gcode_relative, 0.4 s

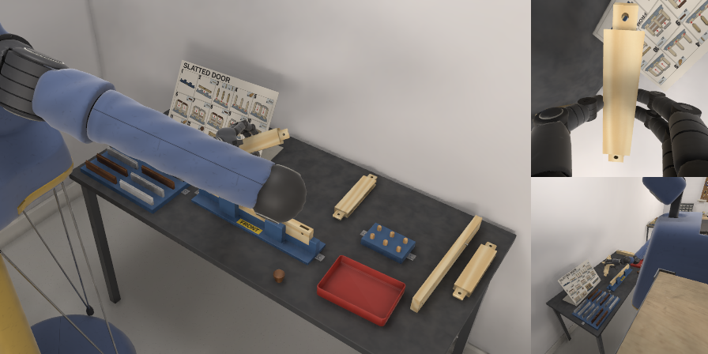R 689 -336 198, 89 0 -46, 38 59 72, 42, tips 0 -34 176, 15 31 178, -15 31 178. Base. Camera -500 -1289 1331, 61 46 -64, 61 -79 0

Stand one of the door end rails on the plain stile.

G91 G1 X-30.3 Y18.8 Z12.7 A31.1 B-1.8 C-14.0 S27.4
